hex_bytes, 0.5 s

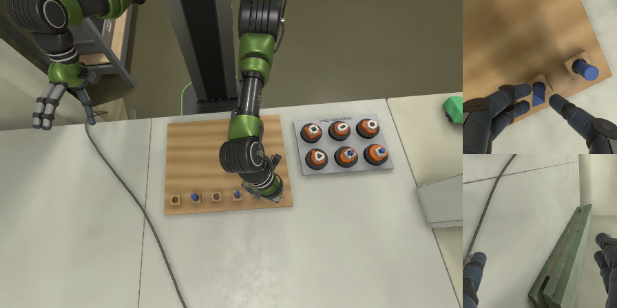R -436 487 282, -15 53 -84, -10 -85 -52, 126, tips 0 -75 146, 12 74 147, -12 74 147. L 47 678 135, -4 100 3, 84 5 -54, 21, tips 0 20 146, 12 -19 147, -12 -19 146. Base. Camera 742, -5 93 35, 100 6 0

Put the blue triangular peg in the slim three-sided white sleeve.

800800800800800800000800800800800800800800800800800800800800800800F0680079E7FD80087580280084D801800800800
